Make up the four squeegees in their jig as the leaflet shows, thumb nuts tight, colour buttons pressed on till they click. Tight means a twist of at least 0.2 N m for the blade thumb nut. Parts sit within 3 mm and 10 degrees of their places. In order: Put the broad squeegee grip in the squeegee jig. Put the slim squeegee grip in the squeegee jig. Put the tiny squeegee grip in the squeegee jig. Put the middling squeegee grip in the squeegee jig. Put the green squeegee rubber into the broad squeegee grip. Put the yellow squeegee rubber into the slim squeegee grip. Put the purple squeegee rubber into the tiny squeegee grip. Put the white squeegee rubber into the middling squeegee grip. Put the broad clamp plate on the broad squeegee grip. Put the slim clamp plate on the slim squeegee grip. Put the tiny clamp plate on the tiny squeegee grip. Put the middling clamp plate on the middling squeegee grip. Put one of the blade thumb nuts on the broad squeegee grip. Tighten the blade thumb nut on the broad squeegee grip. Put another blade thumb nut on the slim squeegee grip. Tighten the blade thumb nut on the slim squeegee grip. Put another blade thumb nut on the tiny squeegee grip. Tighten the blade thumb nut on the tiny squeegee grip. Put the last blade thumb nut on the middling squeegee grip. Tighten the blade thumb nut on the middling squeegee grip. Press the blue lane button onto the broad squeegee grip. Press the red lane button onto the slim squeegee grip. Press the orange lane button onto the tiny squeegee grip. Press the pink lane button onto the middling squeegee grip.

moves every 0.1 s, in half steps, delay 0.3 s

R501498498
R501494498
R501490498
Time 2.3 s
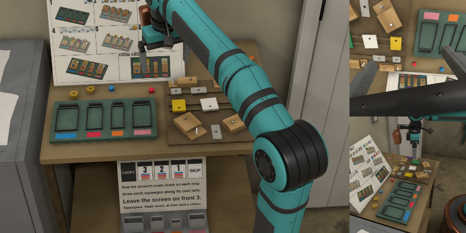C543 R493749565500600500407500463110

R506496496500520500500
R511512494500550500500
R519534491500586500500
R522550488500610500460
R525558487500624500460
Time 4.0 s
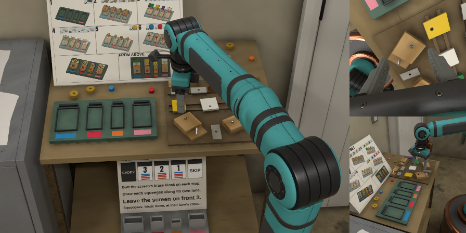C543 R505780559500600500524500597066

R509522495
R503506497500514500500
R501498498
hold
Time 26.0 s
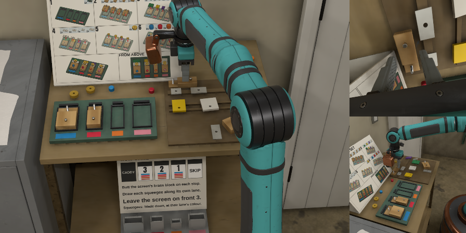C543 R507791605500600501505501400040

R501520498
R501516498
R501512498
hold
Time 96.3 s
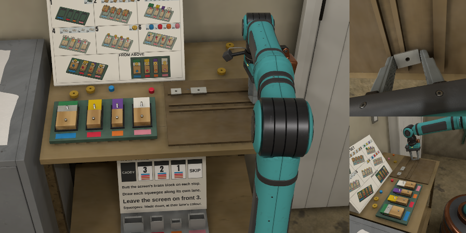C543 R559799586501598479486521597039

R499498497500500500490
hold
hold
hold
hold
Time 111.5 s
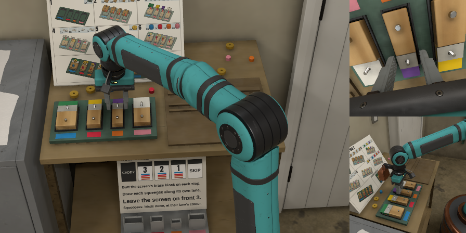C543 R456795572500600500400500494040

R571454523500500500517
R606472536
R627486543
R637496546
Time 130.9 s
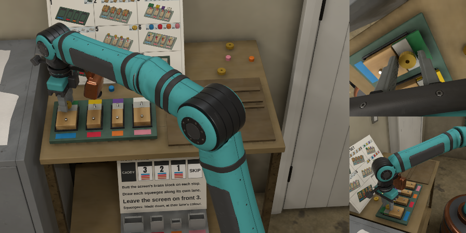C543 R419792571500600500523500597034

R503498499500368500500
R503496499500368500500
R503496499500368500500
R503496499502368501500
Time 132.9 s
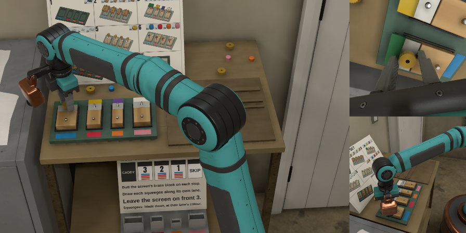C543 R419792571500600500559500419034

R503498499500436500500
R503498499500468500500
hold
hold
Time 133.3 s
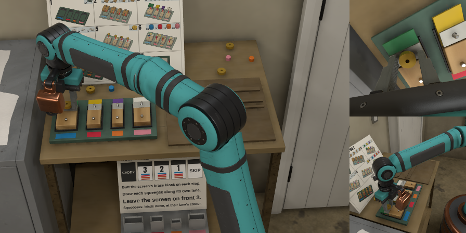C543 R419792571500600500599500489034

R501496498500500500500
hold
R503496499500500500466
hold
hold
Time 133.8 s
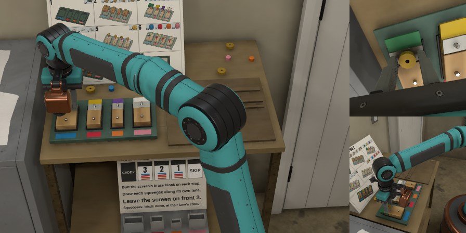C543 R419792571500600500600500503034

hold
R503498499500504500500
R503498499500536500500
R503498499500580500500
R503498499500616500500
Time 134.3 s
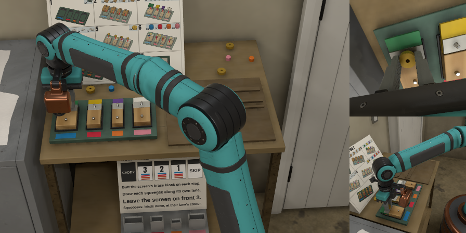C543 R419792571500600500600500503024

R503498499500628500500
R503498499500630500500
R503498499500632500500
R503498499500632500500
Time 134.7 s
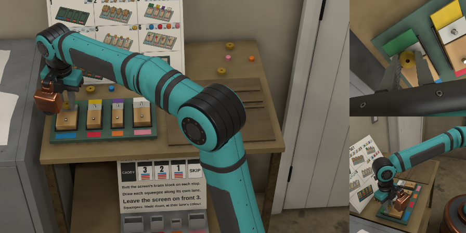C543 R419792571500600500594500466024

R503498499500632500500
R503500499500632500500
R503500499500632500500
R503500499502632501500
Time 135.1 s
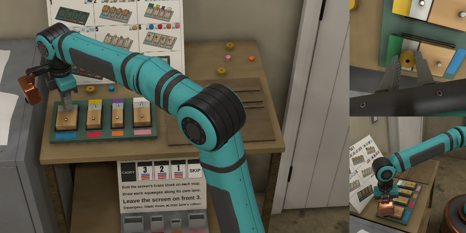C543 R419792571500600500550500413024

R503500499500632500500
R503500499500632500500
R503500499500632500500
R503500499500630500500
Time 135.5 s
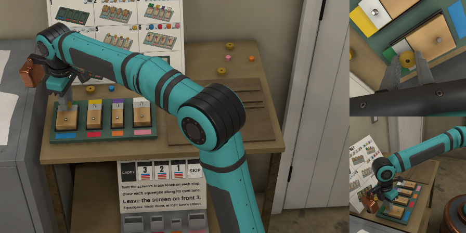C543 R419792571500600500462500407024

R503500499500630500500
R503500499500632500500
R503500499500632500500
R503500499500632500500
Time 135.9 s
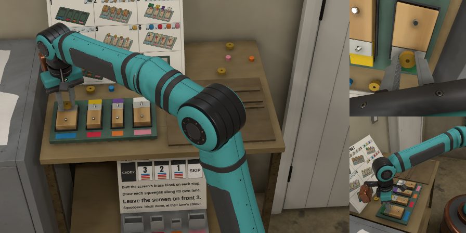C543 R419792571500600500407500463024

R503500499500632500500
R503500499500632500500
R503500499500632500500
R503500499500632500500
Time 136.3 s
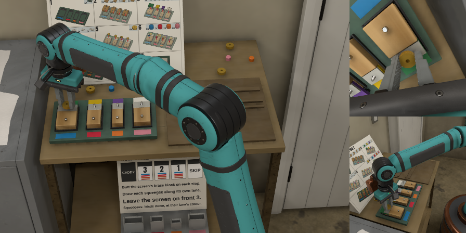C543 R419792571500600500409500541024

R503500499500632500500
R503500499500620500500
R503500499500602500500
R503500499500572500500
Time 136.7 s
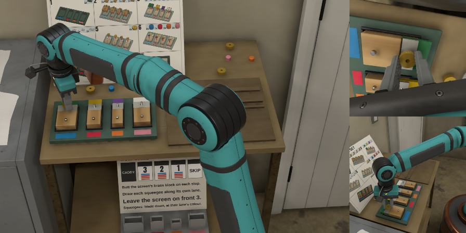C543 R419792571500600500466500594024

hold
R503500499500514500500
hold
hold
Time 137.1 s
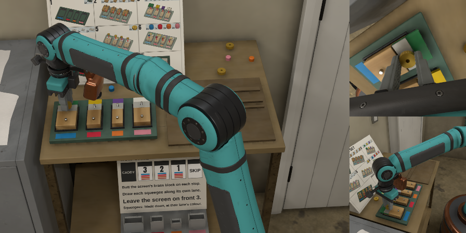C543 R419792571500600500530500595024

R503500499500498500515
R503500499500498500510
hold
hold
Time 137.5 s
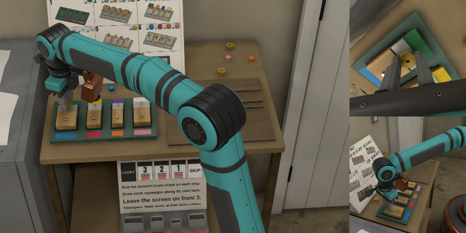C543 R419792571500600500536500593024

hold
R503496499500470500500
R503496499500426500500
R503496499500386500500
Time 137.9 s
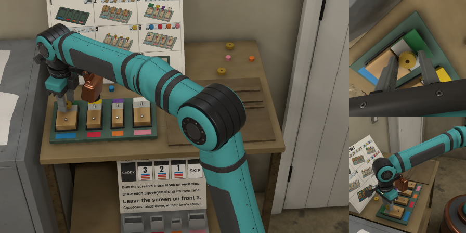C543 R419792571500600500536500593034

R501496498500368500500
R501496498500364500500
R501496498500362500500
R503496499502362501500
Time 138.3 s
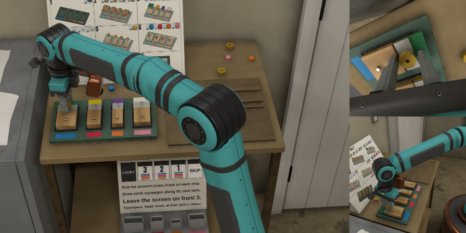C543 R419792571500600500501500600034

R503496499501364503500
R503496499499364502500
R503498499500364500500
R502498501500364500500
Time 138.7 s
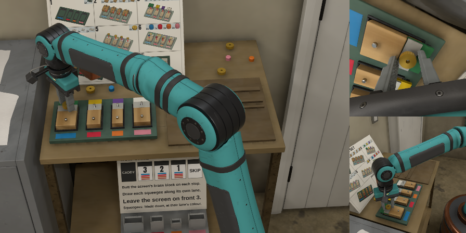C543 R419792571501600500427501568034

R503498499502364501500
R503496499499364502500
R503496499499362502500
R503496499500362500500
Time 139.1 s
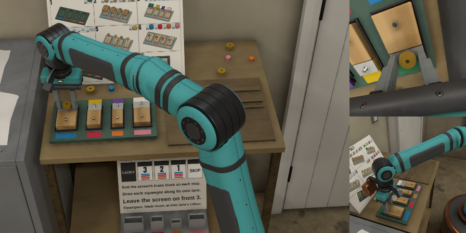C543 R419792571500600500400500492034

R503496499502364501500
R503496499500364500500
R503496499499364502500
R502498501500364500500
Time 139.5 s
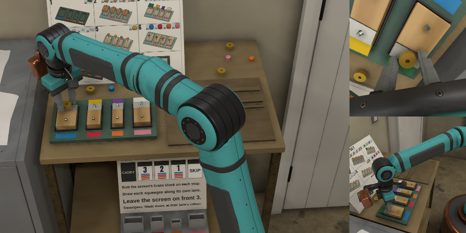C543 R419792571500600500439500421034

R503498499500364500500
R503496499500364500500
R503496499500362500500
R503496499500362500500
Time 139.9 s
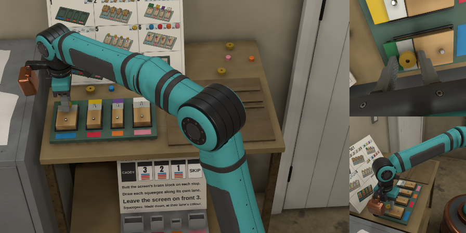C543 R419792571500600500518500402034

R503498499500364500500
R503498499500364500500
R503498499500372500500
R503496499500390500500
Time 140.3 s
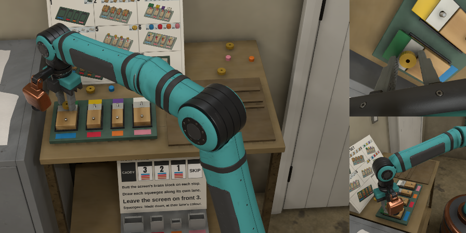C543 R419792571500600500579501439034

R503496499501420498500
R503496499501456498500
hold
hold
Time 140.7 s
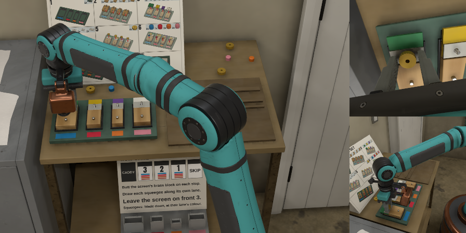C543 R419792571499600500599501515034

hold
R502498501500500500466
hold
hold
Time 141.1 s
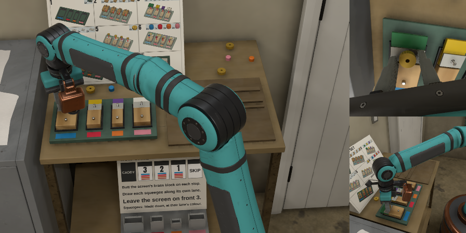C543 R419792571500600500591500541034

R503498499
R503498499499506502500
R503498499499542502500
R503498499500586500500
R503498499500622500500
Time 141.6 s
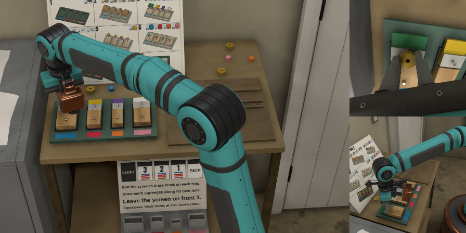C543 R419792571500600500591500541024

R503498499500634500500
R503498499499638502500
R503500499499638502500
R503500499499636502500
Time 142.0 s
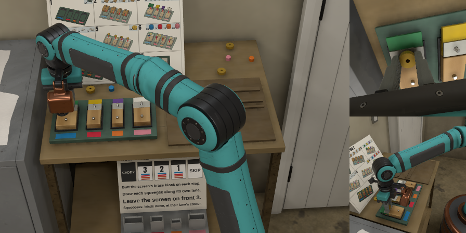C543 R419792571500600500599500511024

R503500499500636500500
R503500499500636500500
R503500499502638501500
R503500499502636501500
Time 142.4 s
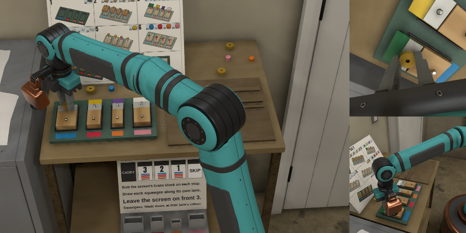C543 R419792571500600500575500434024

R503500499502636501500
R503500499500636500500
R503500499500638500500
R503500499500638500500
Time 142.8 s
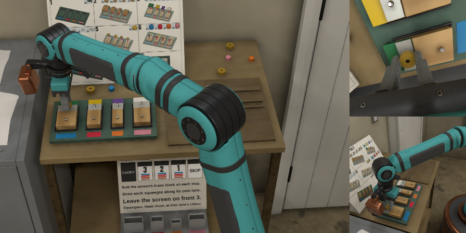C543 R419792571500600500491500400024

R503500499502636501500
R503500499500636500500
R503500499500636500500
R503500499500638500500
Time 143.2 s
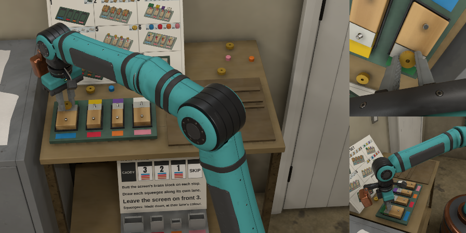C543 R419792571500600499420499440024

R503500499501636498500
R503500499500636500500
R503500499500636500500
R503500499500638500500
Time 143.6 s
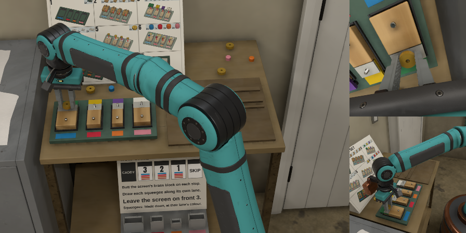C543 R419792571500600500402500518024

R503500499498638499500
R503500499500636500500
R503500499500622500500
R503500499500604500500
